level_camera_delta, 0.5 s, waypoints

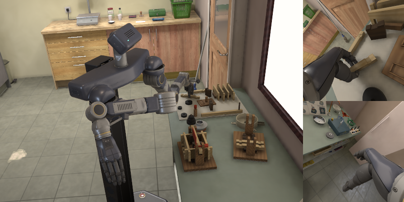R -183 757 863, 0 100 0, 43 0 -91, 96, tips 15 -12 123, 21 106 124, 4 106 125, -13 107 122, -28 104 102. L 234 1095 2087, 0 100 0, -38 0 -92, 19, tips 15 -28 124, 24 -62 126, 6 -62 126, -10 -40 66, -21 -39 59. Base. Camera 1908, -3 48 88, 100 7 0

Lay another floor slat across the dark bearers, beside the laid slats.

R500500500500500500500 L500498500500500500482t502478493i498510497m500510496r500500497l501500497 B500500500
